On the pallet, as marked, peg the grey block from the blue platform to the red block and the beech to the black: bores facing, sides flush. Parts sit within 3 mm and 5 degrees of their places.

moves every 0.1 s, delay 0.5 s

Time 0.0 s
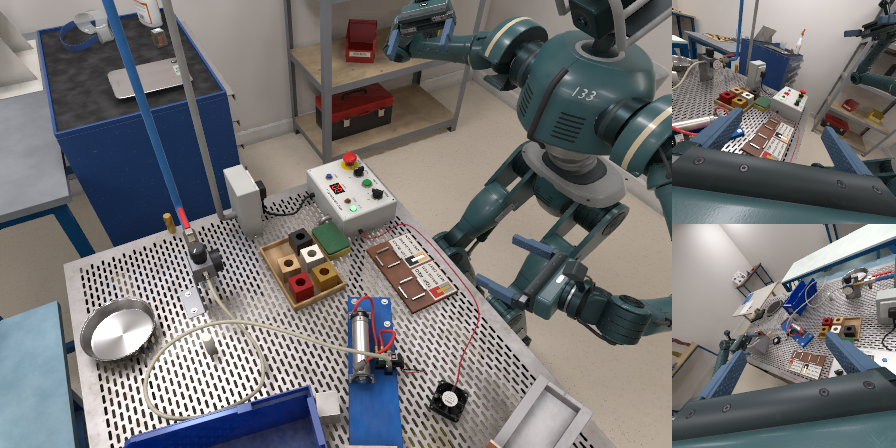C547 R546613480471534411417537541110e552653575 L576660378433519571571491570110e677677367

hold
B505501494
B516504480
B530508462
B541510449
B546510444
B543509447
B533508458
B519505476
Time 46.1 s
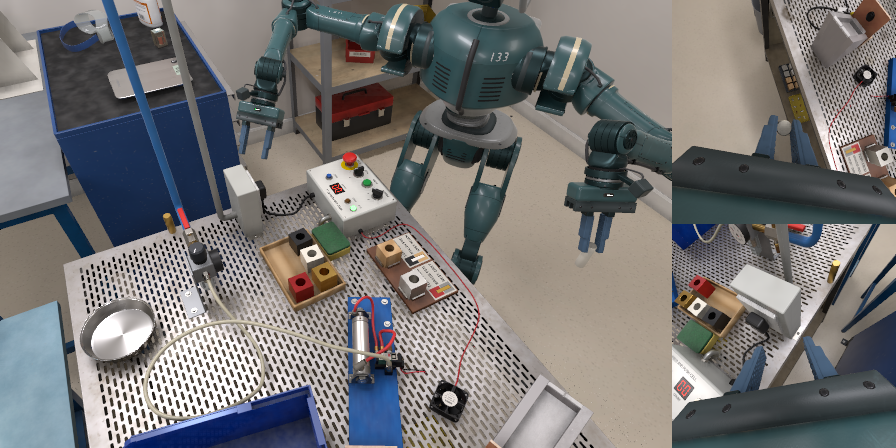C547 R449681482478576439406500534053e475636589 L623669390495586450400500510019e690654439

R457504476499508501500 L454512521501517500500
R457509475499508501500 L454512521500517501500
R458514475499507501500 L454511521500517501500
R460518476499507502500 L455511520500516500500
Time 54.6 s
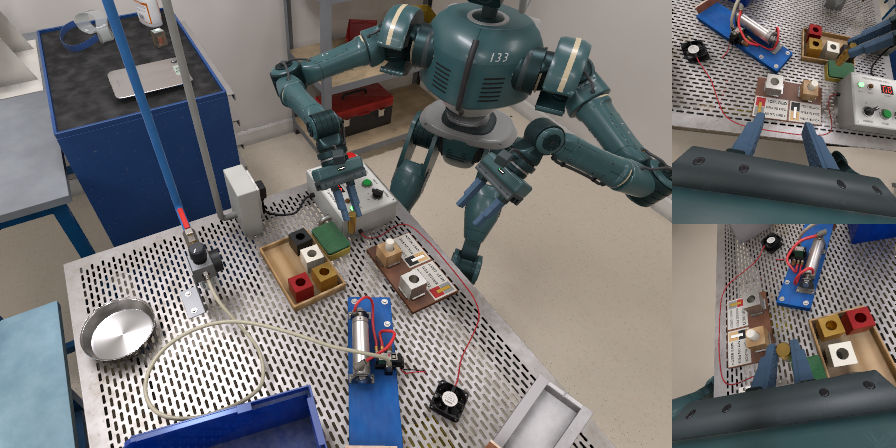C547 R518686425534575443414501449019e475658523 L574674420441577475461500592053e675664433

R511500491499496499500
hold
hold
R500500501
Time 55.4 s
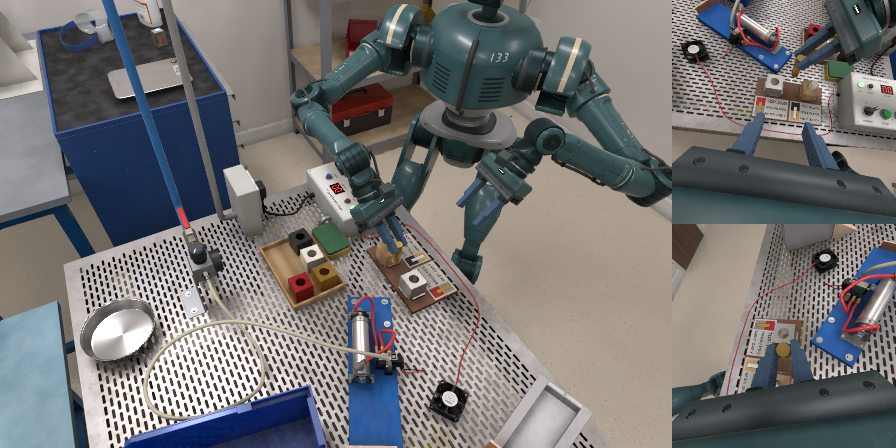C547 R538688409548573452429500429019e487660505 L574674420441577475461500592053e675664433

R519503484499500500500
R513506489
R507510494
R502510498
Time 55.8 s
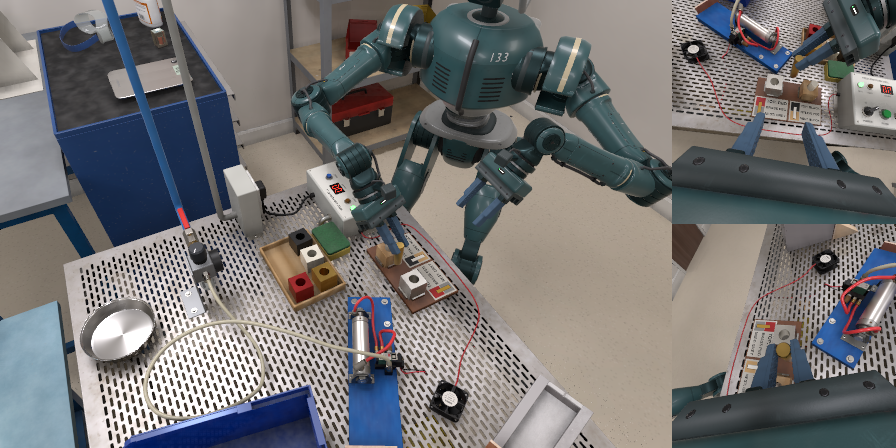C547 R541689406549573453430500429019e490660501 L574674420441577475461500592053e675664433

R500507500
R500505500
R500504500
R500502500
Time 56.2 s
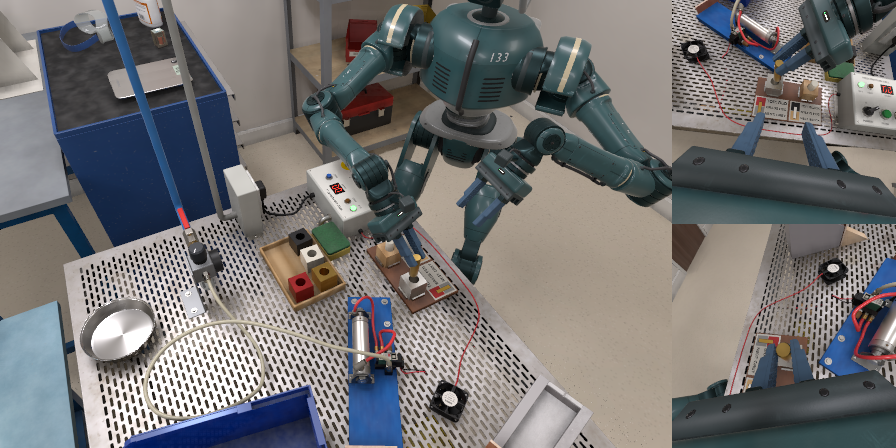C547 R548691400549573452430500428019e496661496 L574674420441577475461500592053e675664433

hold
hold
R500505500
R500510500
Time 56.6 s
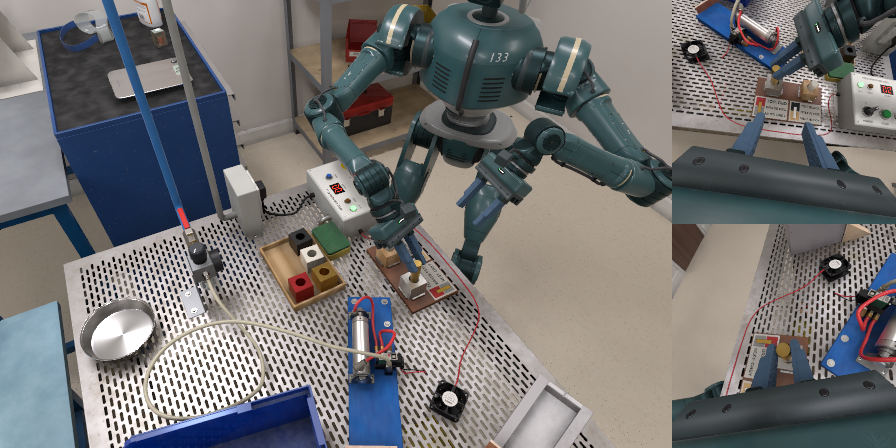C547 R549695400549573452430500429019e496662496 L574674420441577475461500592053e675664433

R500512500
R500510500
R500509501
R500508501
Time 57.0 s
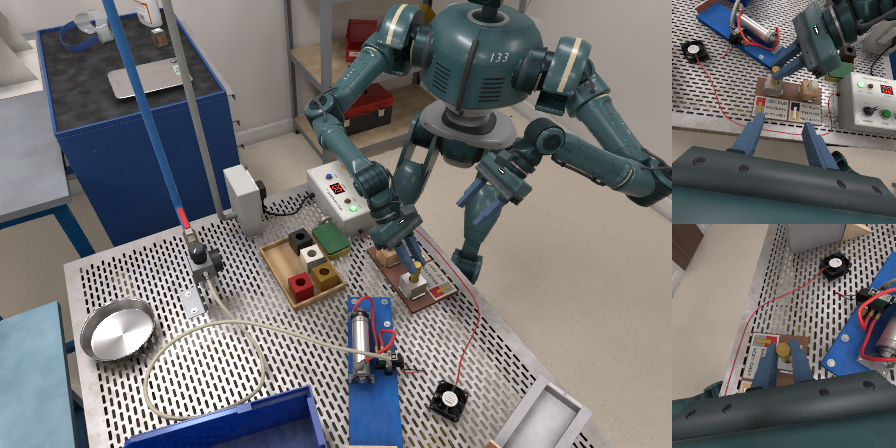C547 R549695400549573452430500429019e496662496 L574674420441577475461500592053e675664433

R500507500
R500506500
hold
hold
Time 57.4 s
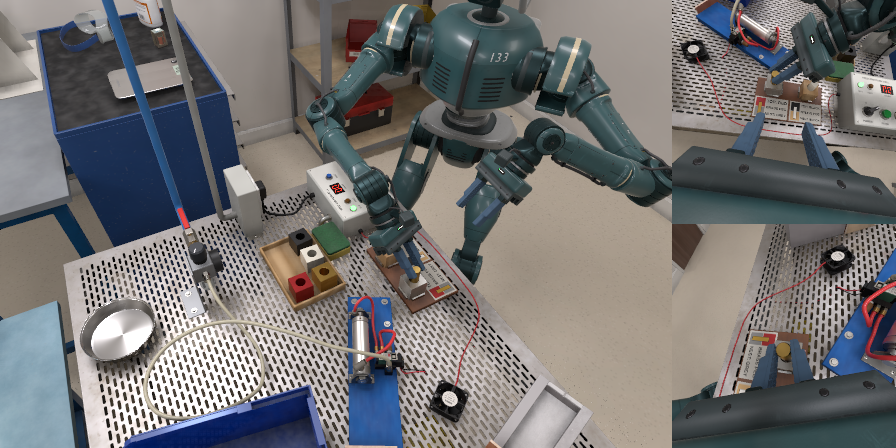C547 R549700400549573452430500429019e497665497 L574674420441577475461500592053e675664433

R500500500500500500500
hold
hold
hold
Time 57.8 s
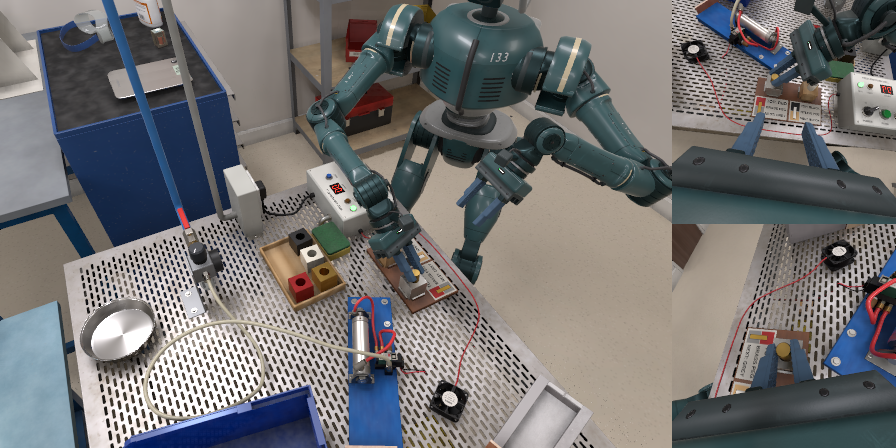C547 R549702400549573452430499429019e497666497 L574674420441577475461500592053e675664433

R500501500500500500517
hold
hold
hold
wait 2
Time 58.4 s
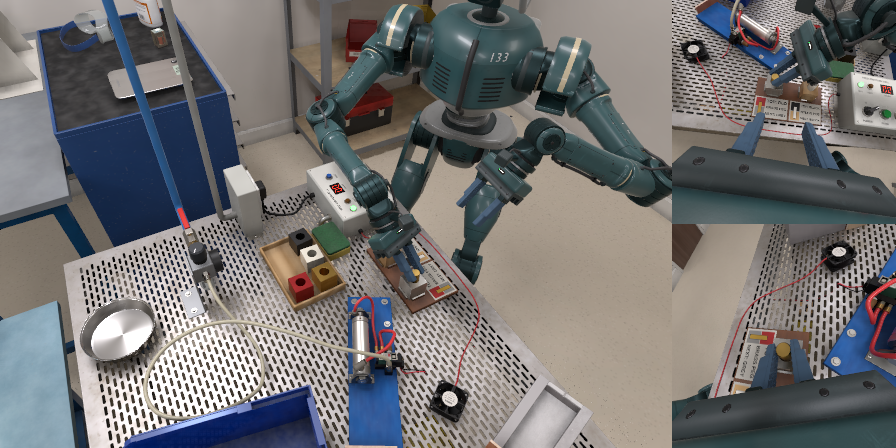C547 R549702400549573452430499429023e497666497 L574674420441577475461500592053e675664433

R500490500501500501517 L497499497503500504507
R498480500 L494498494506499507500
R488476499500502500500 L491498491509499510500
R474479499500504500500 L488497490510500512500
R462488500500505500500 L487496489511500514500
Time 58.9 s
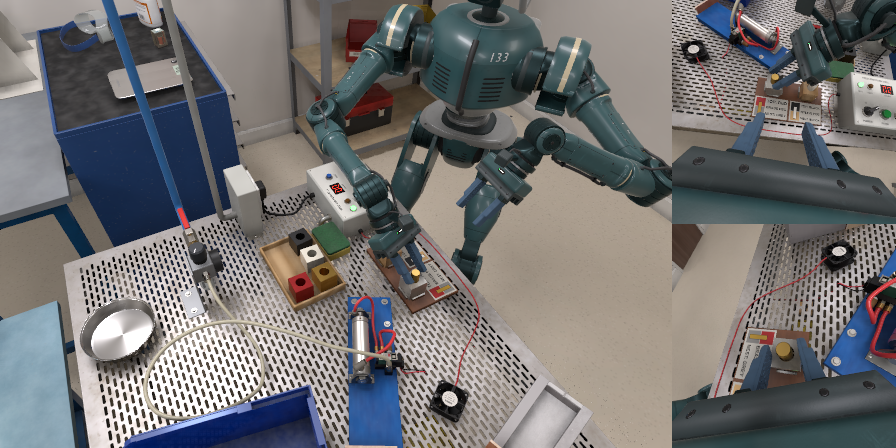C547 R549703400549573452430499429036e497666497 L574674420441577475461500592053e675664433

R454497500500506500500 L487495489512499514500
R450503499500507499500 L487495489512499514500
R449505499501507500500 L487495488512499514500
R450504499501507500500 L487495488512499514500
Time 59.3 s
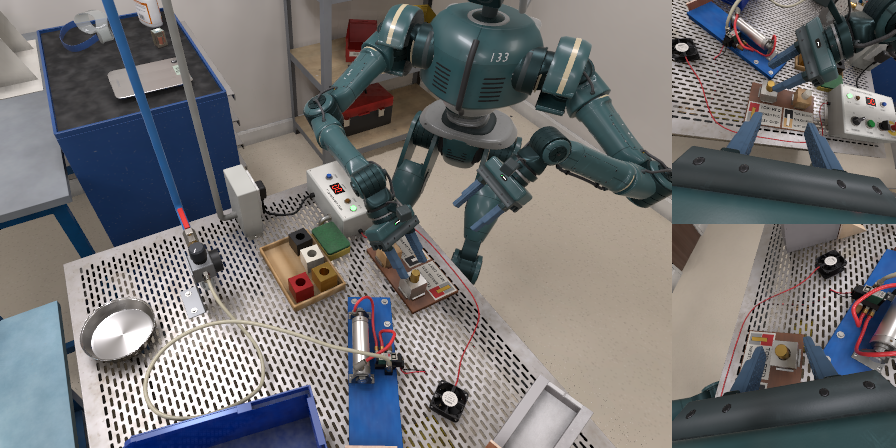C547 R543693400547573451428499431053e494661498 L570673416431570484462483591060e676666435

R450504499500508500500 L487494489511499514500
R450506500500508500500 L486494489511499514500
R451506500500507500500 L486494489512499514500
R456506500500506500500 L487494489512499514500
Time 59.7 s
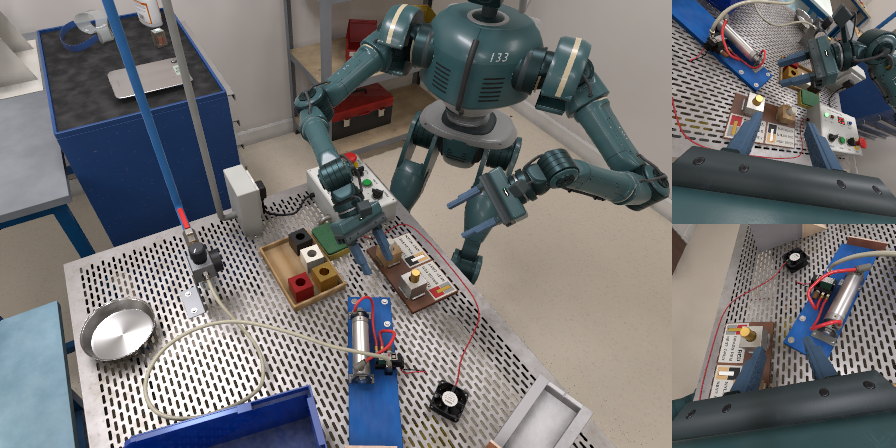C547 R521694400542573447421500438053e488660503 L565671411417556495467458585060e674671437

R461505500500506501500 L487493489512499514500
R468504499500505501500 L486492490512499514500
R476503499500503500500 L486493490511499514500
R487502500500502500500 L486492490511499514500
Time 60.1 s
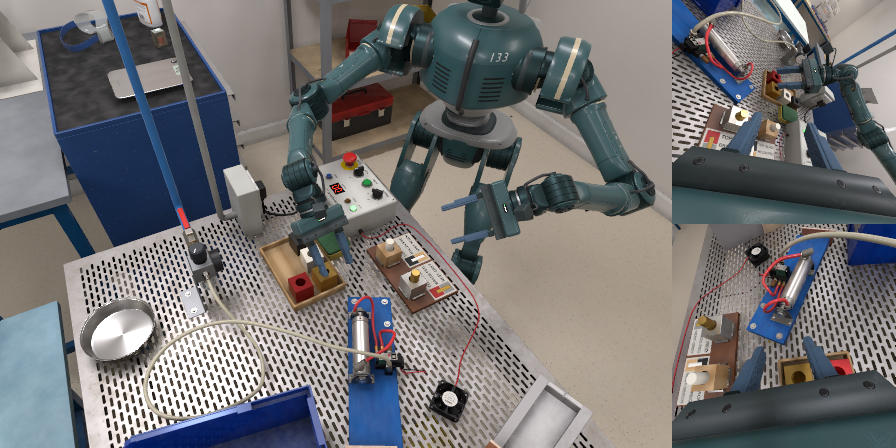C547 R499696399536573442415500448053e486659506 L559668406407537503478437575060e670678438

L486492491512499514500
L486492491512499514500
L485492491512499514500
L485491493512499514500
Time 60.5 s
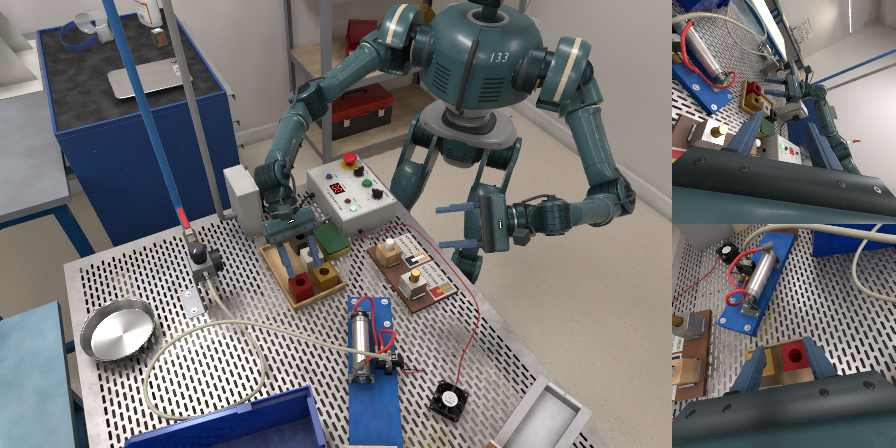C547 R485698399532574440411500454053e486658505 L553665401401515507492421561060e662684440

L485491494511499514500
L485490495511499514500
L484490498512500514500
L485490501512499514500
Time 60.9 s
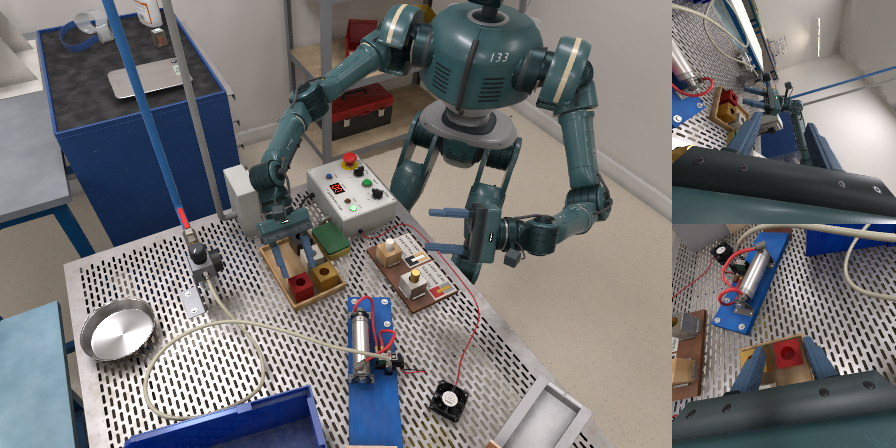C547 R484698399531574440411500455053e486658505 L547662397401492506510411545060e652690443

L486490503512499514500
L489491505511499513500
L491492507510499511500
L494493508508500509500
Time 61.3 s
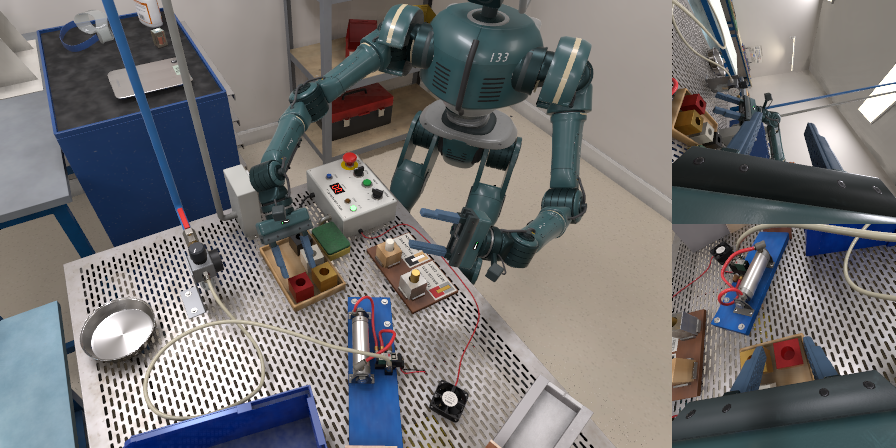C547 R484698399531574440411500455053e486658505 L540657395405470502529409529060e640695448

L496495507506500507500
L498498504503500504500
L500499501
hold
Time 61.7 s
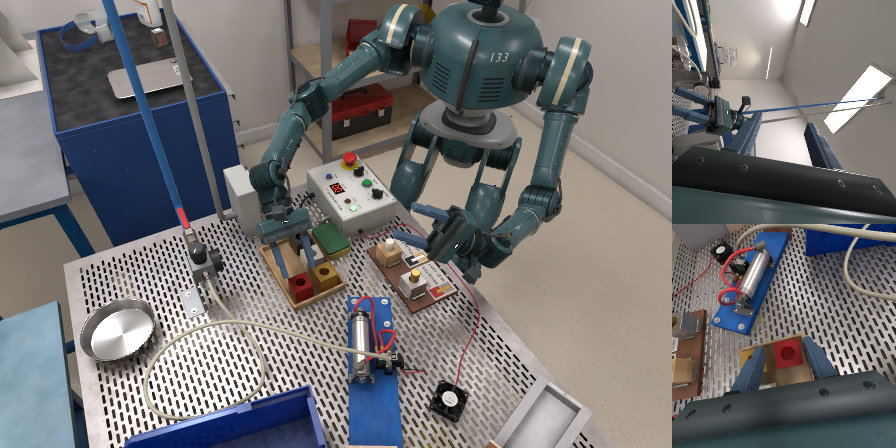C547 R484698399531574440411500455053e486658505 L535654397412452494547413514060e630700455

hold
R500509499500500500497
R500517499500500499507
R500520499
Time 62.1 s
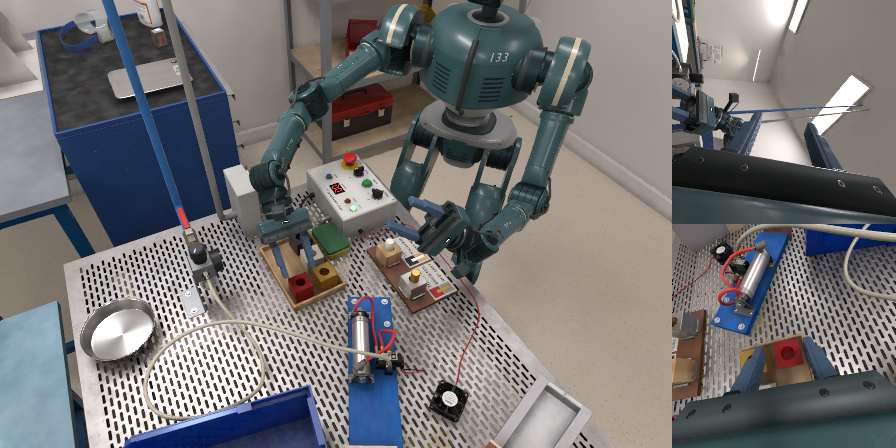C547 R484698399531574440411500455053e486658505 L534653399416447491553415509060e627701459

R500518500
R500515500
R500512500
R501506500
hold
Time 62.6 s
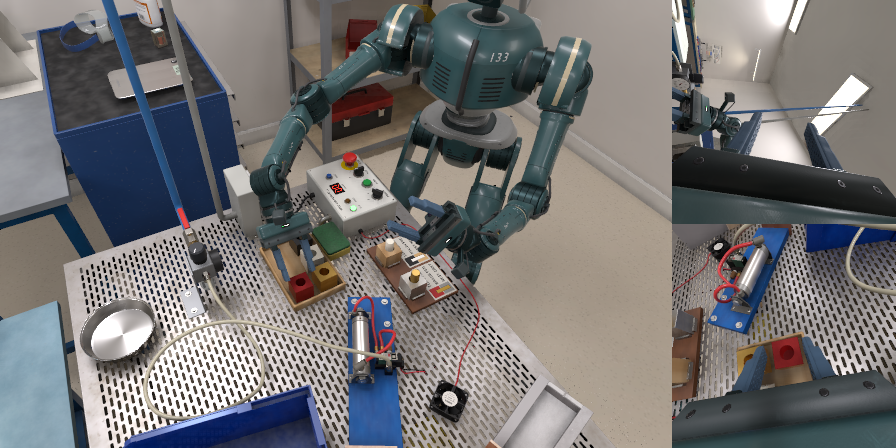C547 R484703399531573440411501454050e488661504 L534653399416447491552415509060e627701459

hold
hold
R500500500500500500460
R500500500500500500460
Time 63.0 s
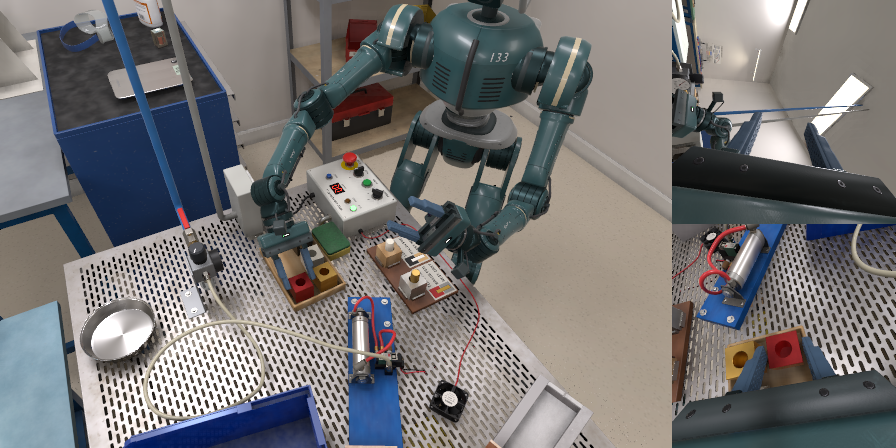C547 R484709399532573440411501455050e489663503 L534653399416447491552415509060e627701459

R500500500500500500460
R500500500500500500490
R500500500500500500490
R500500500500500500490
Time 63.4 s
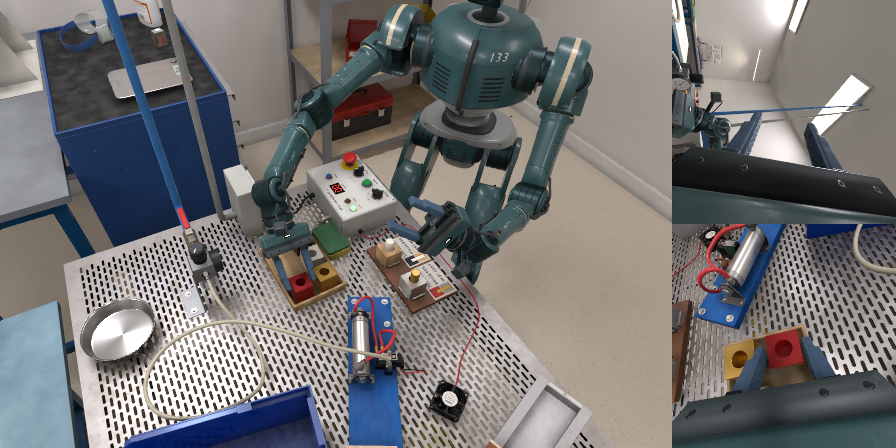C547 R484709399531573440411501455047e489663504 L534653399416447491552415509060e627701459

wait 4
R500487500
R500474500
R501463499499502498500
R504461500498503494500
R509465502497505490500
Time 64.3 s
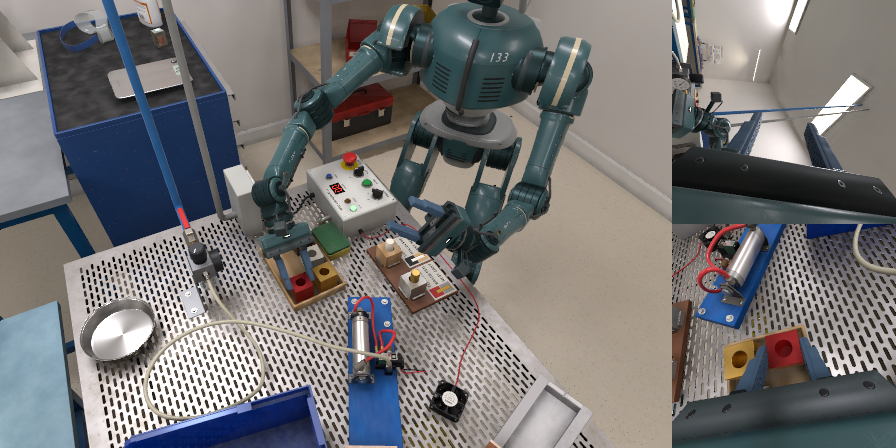C547 R484709399531573440411501455044e489663504 L534653399416447491552415509060e627701459

R514472503496508486500
R517476504495509485500
R518476504495508485500
R518475505495508484500
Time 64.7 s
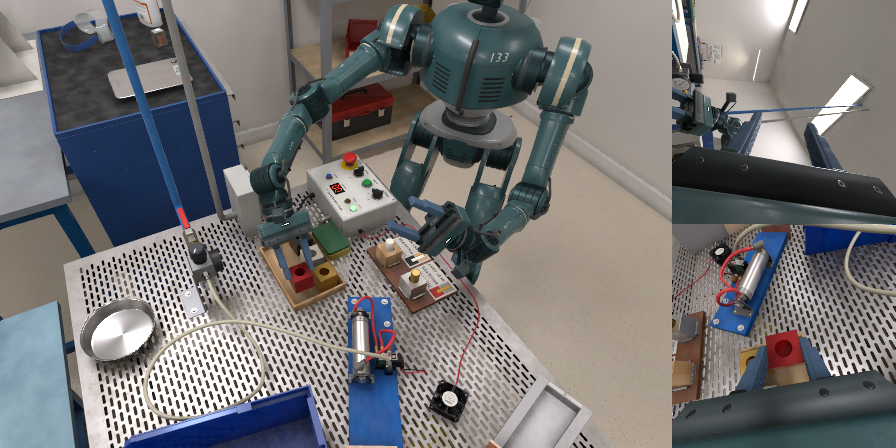C547 R485695399533571438410504457044e485658506 L534653399416447491552415509060e627701459

R518475505495509484500
R518477505495509485500
R518477504495508485500
R518477505495508485500
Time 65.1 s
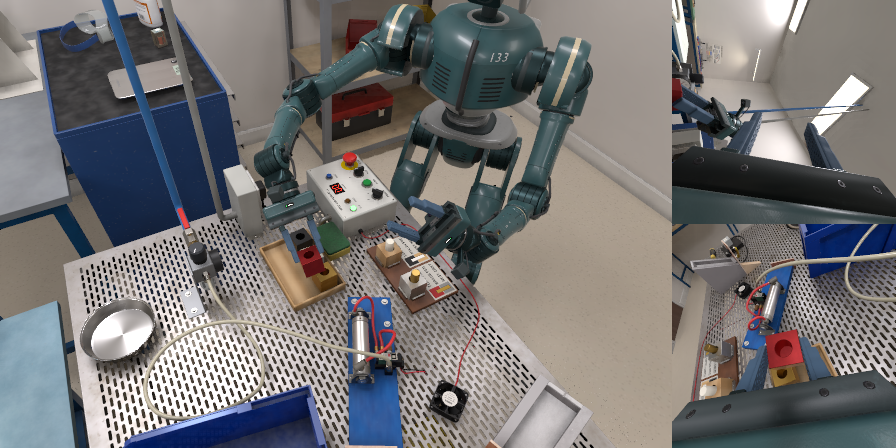C547 R492683401538559429408521468044e480660514 L534653399416447491552415509060e627701459

R518476505495508485500
R518477505495509485500
R518477505495509485500
R517478505496508485500
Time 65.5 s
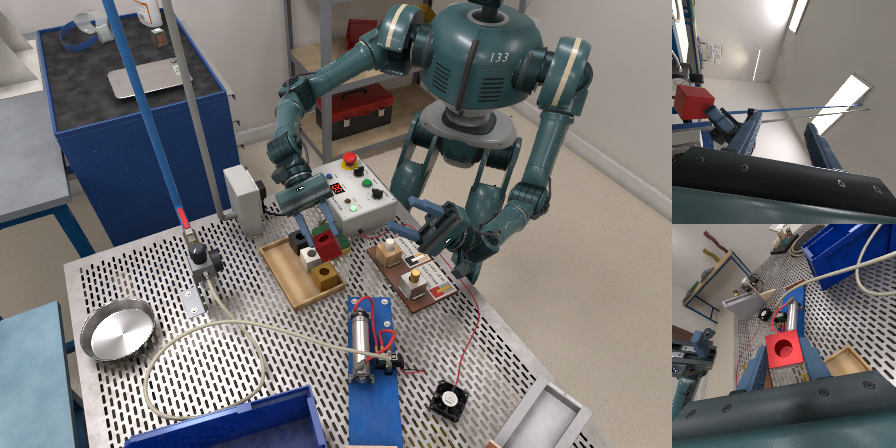C547 R500673403541544420411541478044e477663521 L534653399416447491552415509060e627701459

R517478505496508484500
R518478506495508484500
R518478506495508485500
R517480505496508486500
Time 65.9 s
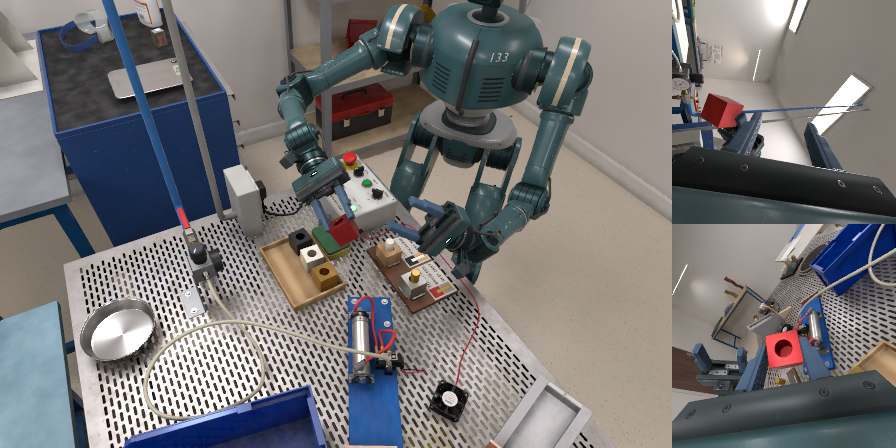C547 R508662405537528412420559485044e475663526 L534653399416447491552415509060e627701459

R514482504496507487500
R511485504497506489500
R508489503497505492500
R504494502
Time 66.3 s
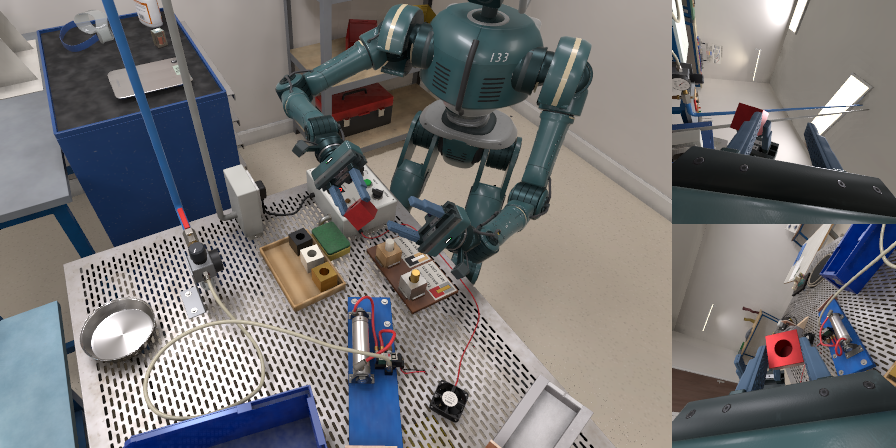C547 R516653408531514406435575489044e476667528 L534653399416447491552415509060e627701459

hold
R500499500500500499500
hold
hold
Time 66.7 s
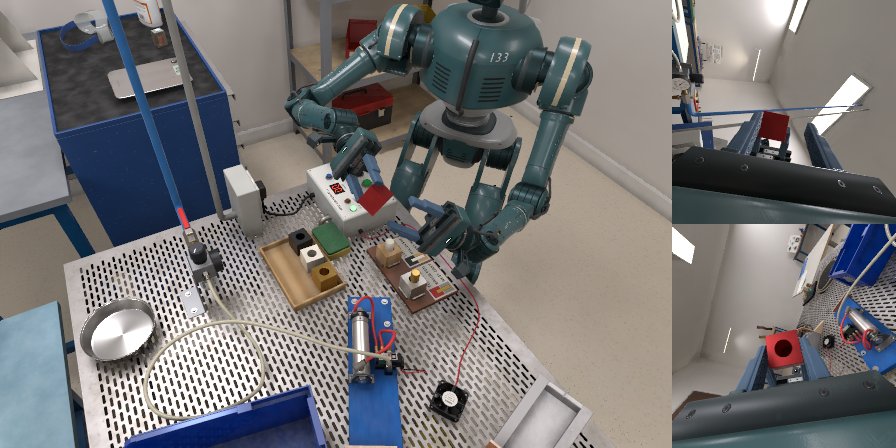C547 R521646410524505403447584491044e482677525 L534653399416447491552415509060e627701459

L491496503500499500500
L482492507
L480491511
L483491512
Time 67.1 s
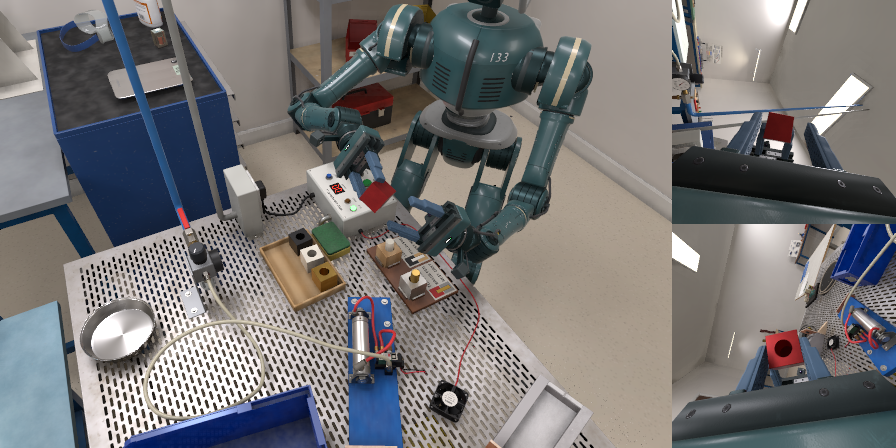C547 R521645410523504403448585491044e483678525 L534653399416447491552415509060e627701459

L487492510
L490494508
L495497505
hold
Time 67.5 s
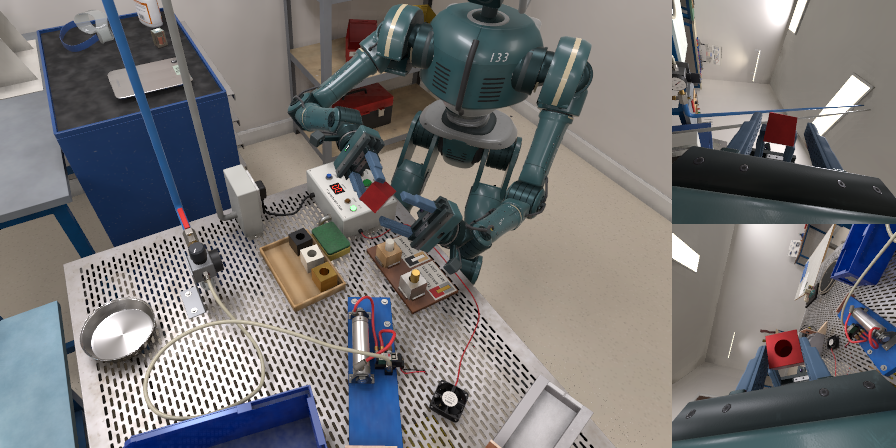C547 R521645410523504403448585491044e483678525 L528650401416447491552415509060e623700459

L500501500
hold
L500500500500500500460
L500500500500500500460
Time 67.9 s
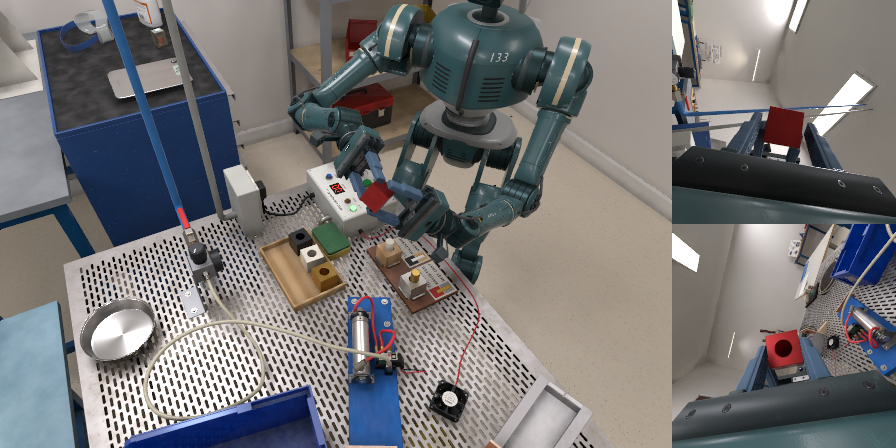C547 R521645410523504403448585491044e483678525 L523647405416447491552415509060e621700459

L500500500500500500460
L500500500500500500460
L500500500500500500490
L500500500500500500490
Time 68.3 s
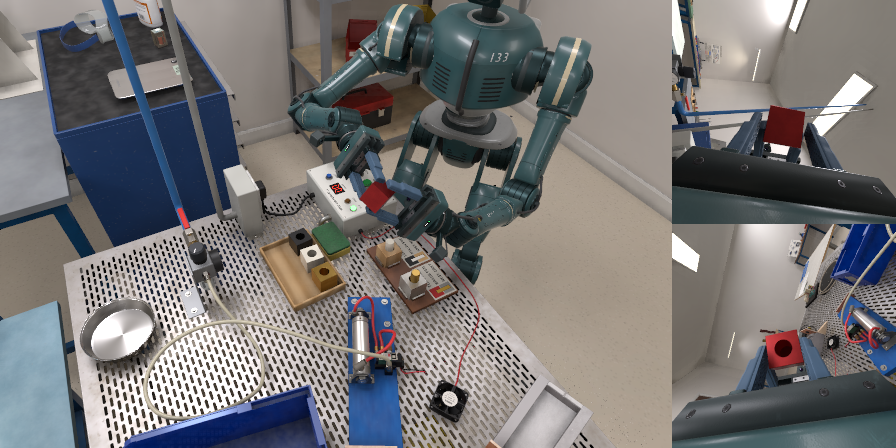C547 R521645410523504403448585491044e483678525 L523648405416447491552415509058e621700460

L500500500500500500490
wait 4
R501500500500500500514
R501500500500500500509
hold
hold
hold
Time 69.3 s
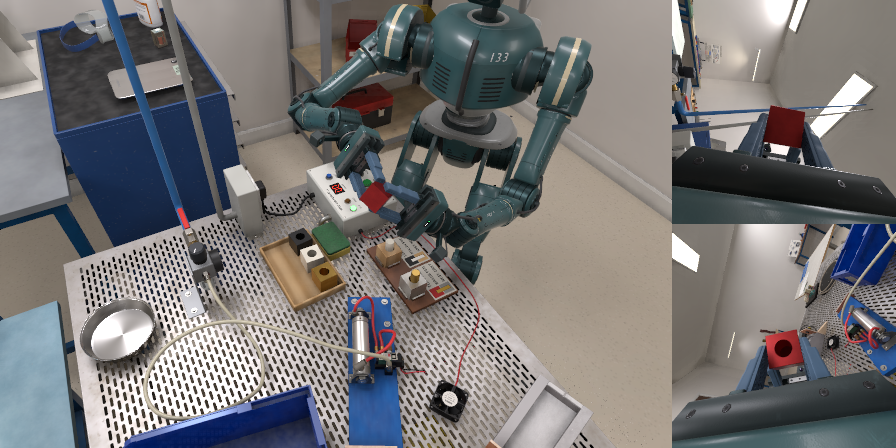C547 R521645410523504403448585491044e483678525 L523648405416447491552415509044e621700460

hold
R490495507 L509504493
R481491514501500501500 L518509487500500499500
R477495516504503503500 L519511487497500495500
R478504515508505504500e487485516 L515511491493500492500e518498489
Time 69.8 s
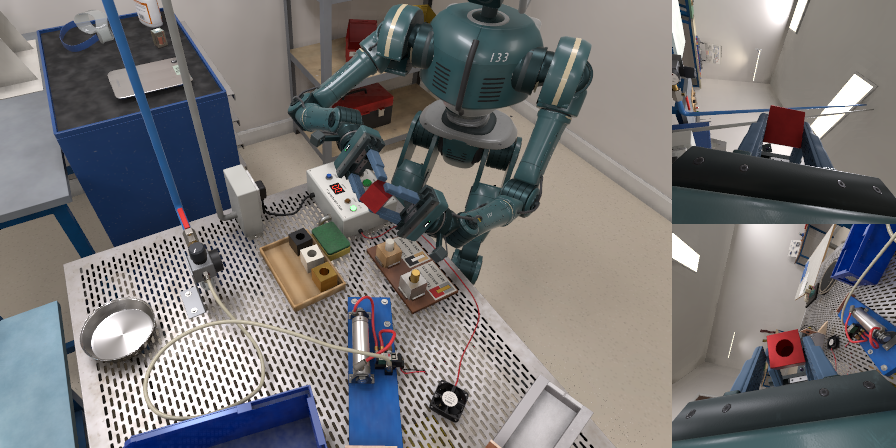C547 R521645410523504403448585491053e483678525 L523648405416447491552415509044e621700460

R480513512511506506500 L511512495491500489500
R481521509513508507500 L509512500489500487500
R484525507514508507500 L509512501489500486500
R485525507514508508500 L509512502489500486500
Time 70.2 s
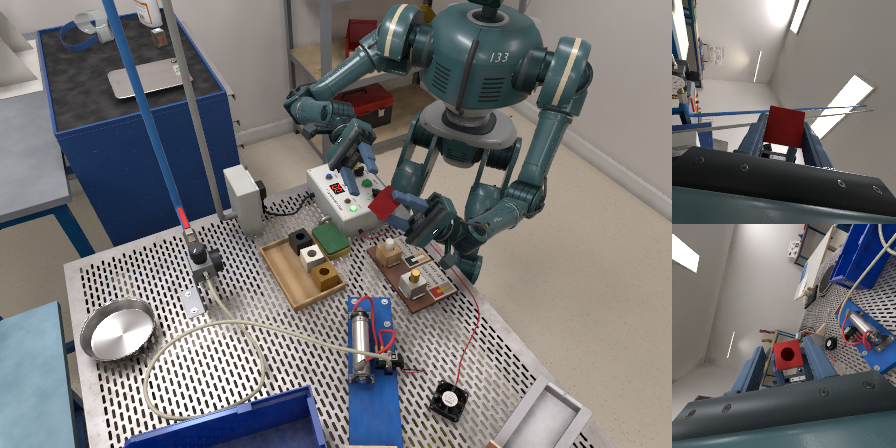C547 R515644415521507403446584495053e478674530 L529651401414450492549414511044e626700457

R484525508514508508500 L508513502489500486500
R485526508514508507500 L508513502489501486500
R485526507514509507500 L509512503489501486500
R485525507514509508500 L509513503489500486500
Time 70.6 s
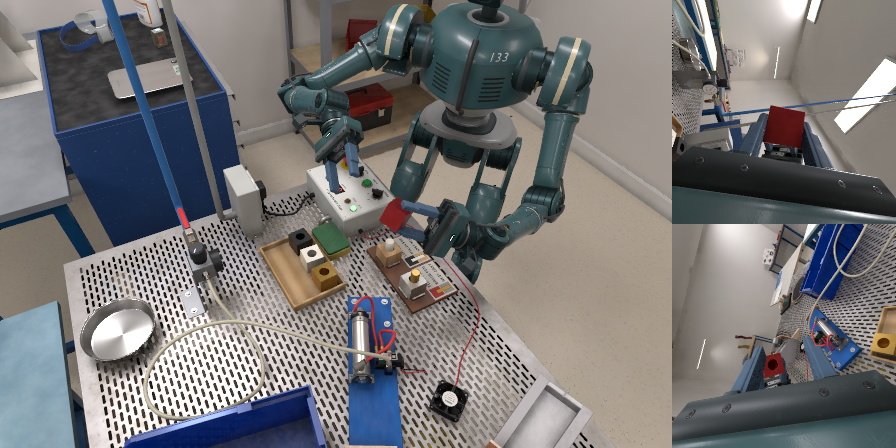C547 R506652419509527404439577516053e475670534 L534656400406467498532409525044e636697451

R485525508514508508500e500493493 L509513503488500486500
R486526508515508508500 L509513502488501486500
R486525508514508508500 L509513502489501486500
R486525508514508507500 L510513502489500486500
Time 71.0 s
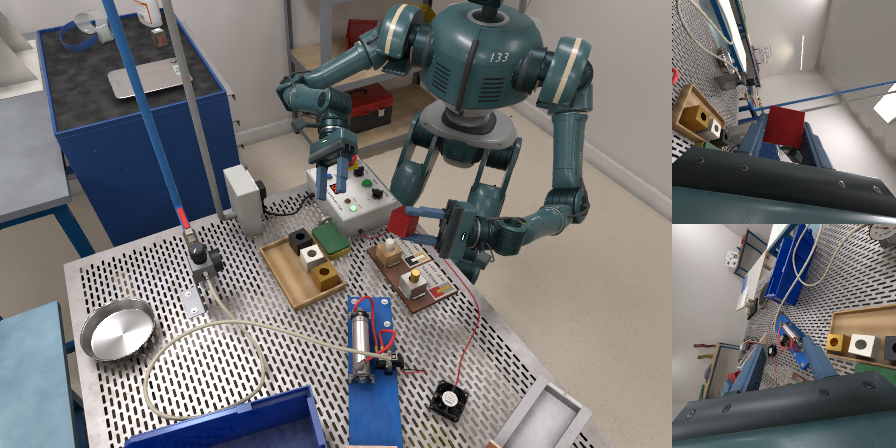C547 R499663422492547412434564540053e475668533 L537662401401488503512409541044e647692444

R485525509514509507500 L510512503489500486500
R486525509514509508500 L510512503489500486500
R487524509514508508500 L510513502489500486500
R487523509514508507500 L510512502489501486500
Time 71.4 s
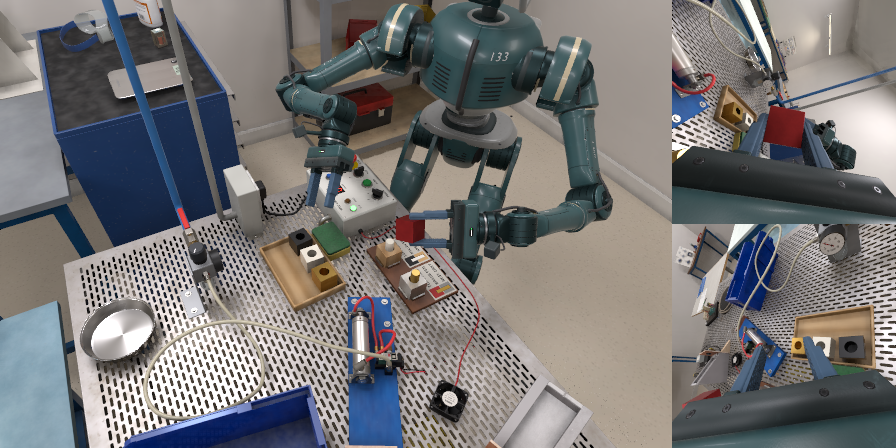C547 R494673425477561424434547558053e475666531 L541667402400508503495417555044e653687441

R488521508513507507500 L510512502489501486500e505490495
R489518507511506506500 L510512502489500486500
R491515506509506505500e503497491 L510512502489500486500
R493512505507505504500e501494493 L511511501489500486500
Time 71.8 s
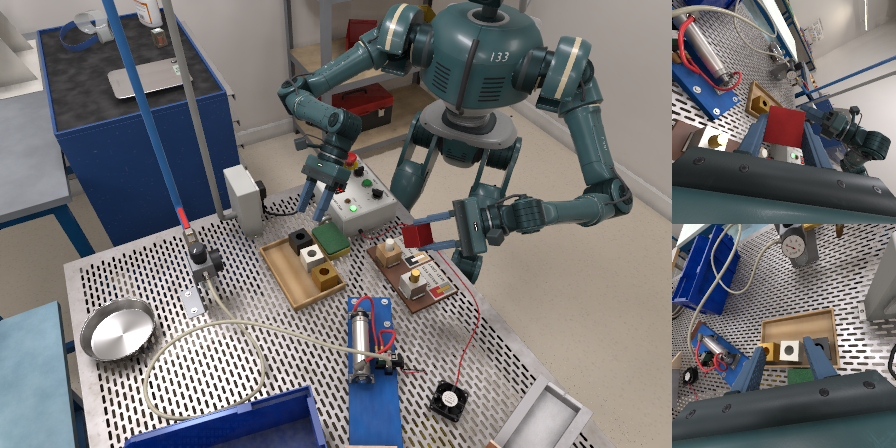C547 R486686429459573445439523576053e477666524 L545674403405532499476432570044e661678436

R497506503 L511511502489500486500
L511511502489501486500
L511511502489501486500
L511511501489500486500
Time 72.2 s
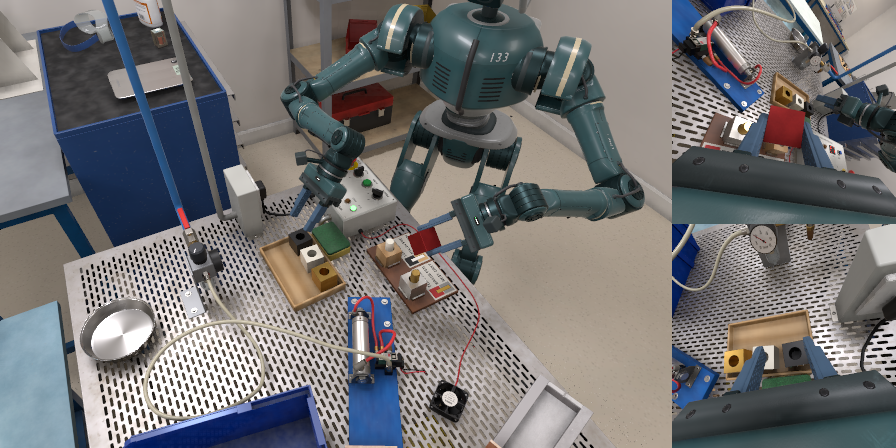C547 R481694433447576463446503584053e479666520 L550680404415552492464452580044e663674434

L510510501490500487500
L509508501491500489500
L507506502493500491500
L506504501495500493500
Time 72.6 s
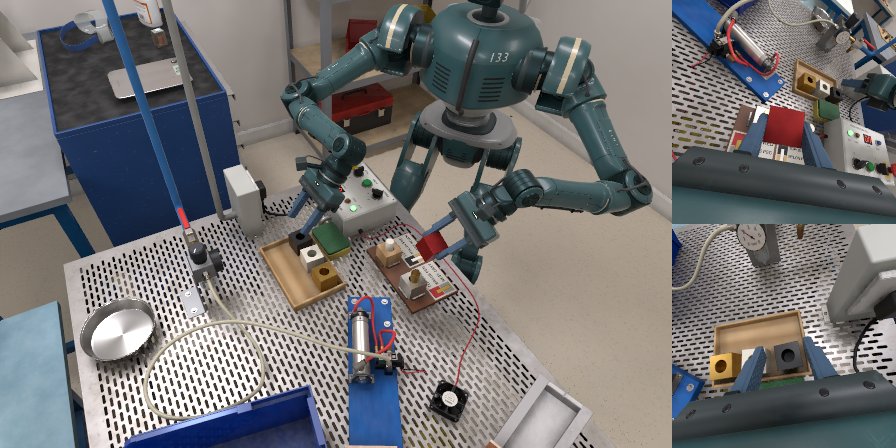C547 R481696433445577467448500585053e479665519 L555685405428567482457476587044e664670432

L503502500497501496500
L501501500
hold
hold
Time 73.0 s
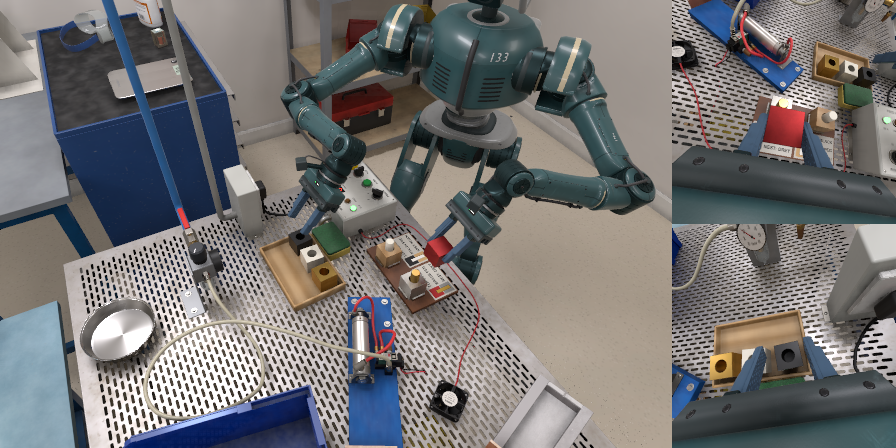C547 R481696433445577466448500585053e479665519 L559689405440575472454496589044e663667431

R501511500500499500497 L492500497
R502521501500499500507 L483500493
R501524501500499500500 L478500490
R500522501 L478499489
R500519501 L480500491500499501500
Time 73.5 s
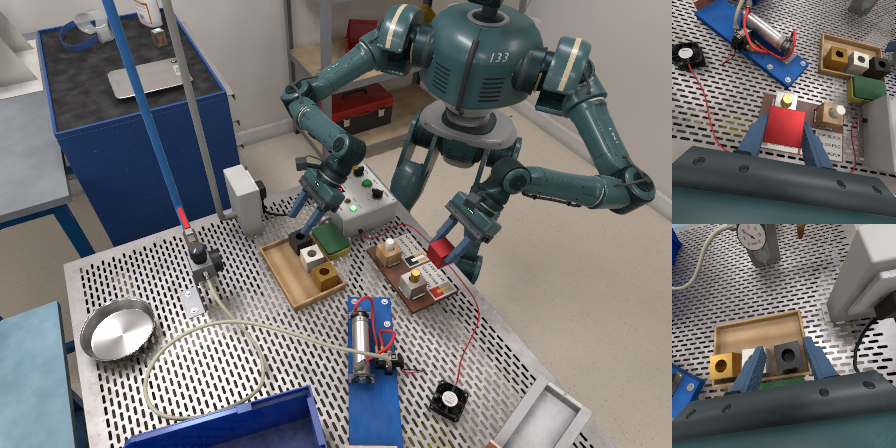C547 R481696433445577466448500585053e479665519 L559690405443577471454500589044e663667431

R500514500 L483501493
R500507500 L490504495
R500502500 L495507497
L498508500
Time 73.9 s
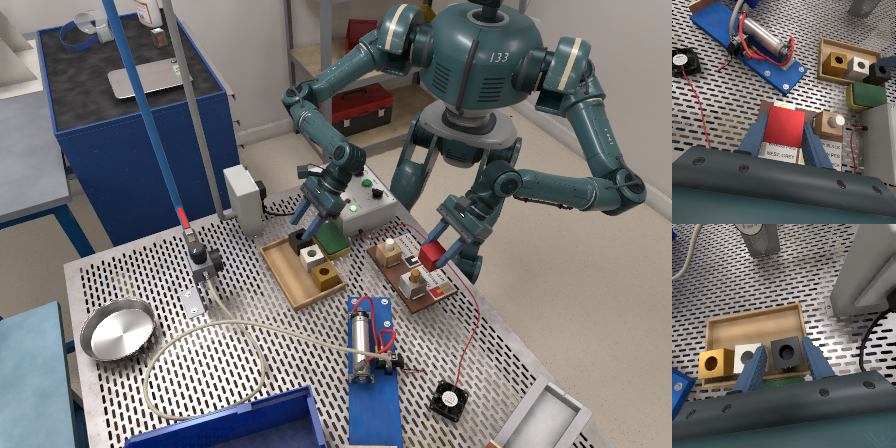C547 R481704433446577466447500585050e480669521 L552690402443577471454500589044e654667429

L500506500
L501505500
L500504500
L500502500
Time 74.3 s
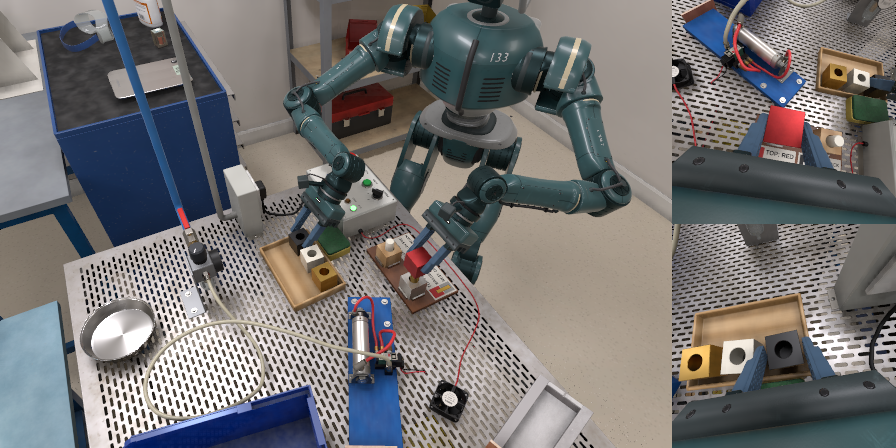C547 R481710434446577466447500585050e480670521 L546691399443576471454499589044e648668429

hold
hold
L500500500
hold
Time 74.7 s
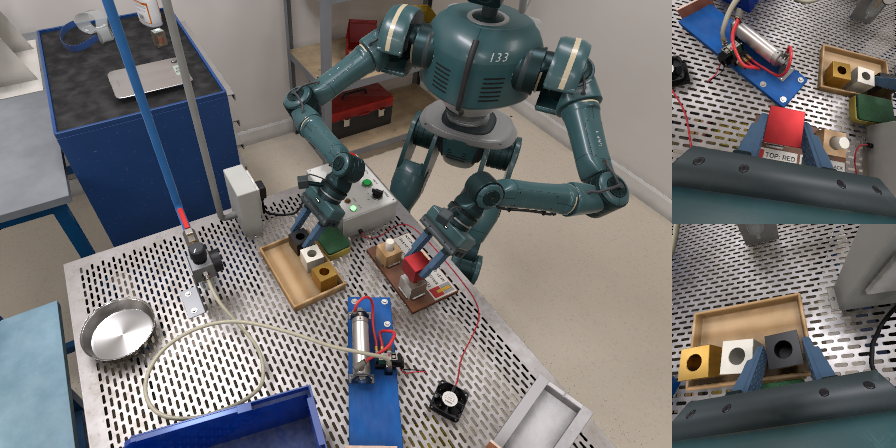C547 R481709433446577466447500585050e480670521 L546694399442576471454499589044e649669429

L500502500
L500505500
L500508500
L500509501
L500507501
L500505500
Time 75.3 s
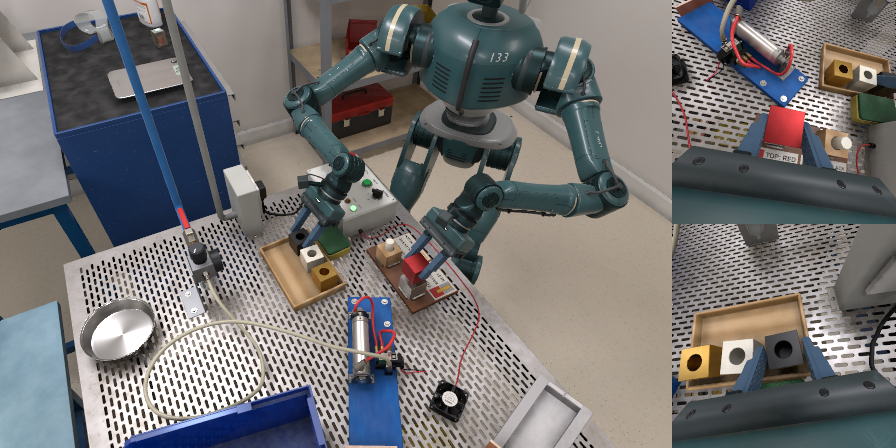C547 R481709433446577466447500585050e480670521 L545695399442576471454499589044e649669430

L500504500
hold
hold
R500501500500500500460 L501502500500500500514
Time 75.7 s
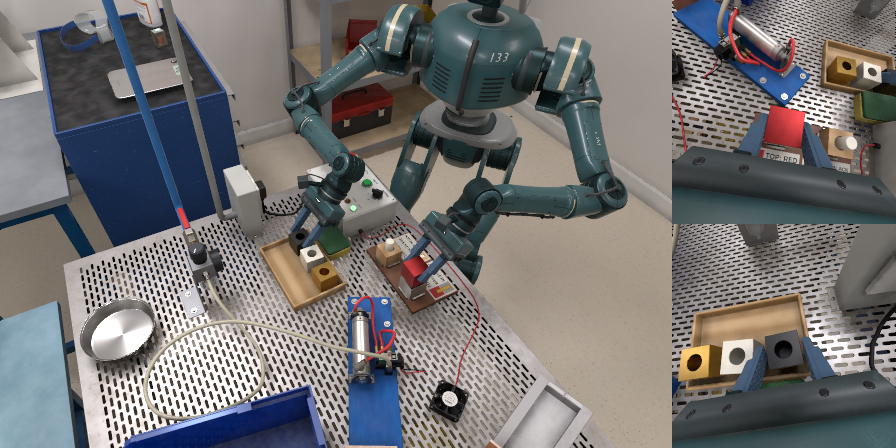C547 R481709433446577466447500585050e480670521 L545699399442576471454499589044e649671430

R500500500500500500460 L501502500500500500510
R500500500500500500460 L500501500
R500500500500500500490
R500500500500500500490
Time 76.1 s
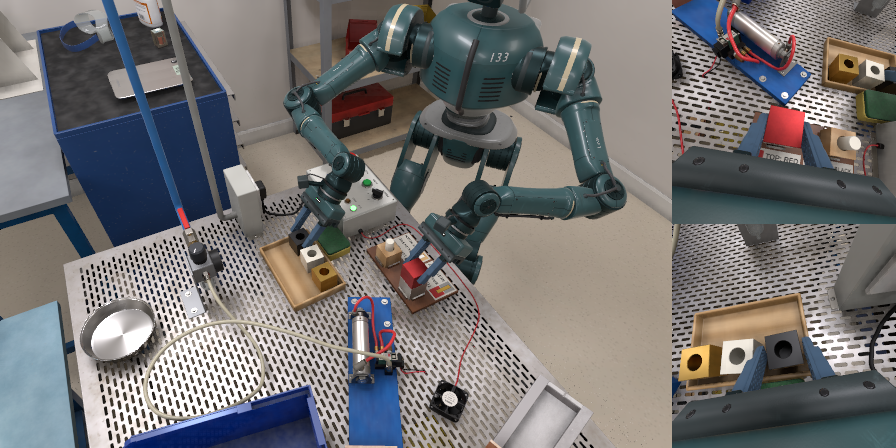C547 R481709434446577466447500585050e480670521 L545700399442576470454499589044e649671430

R500500500500500500490
hold
hold
hold
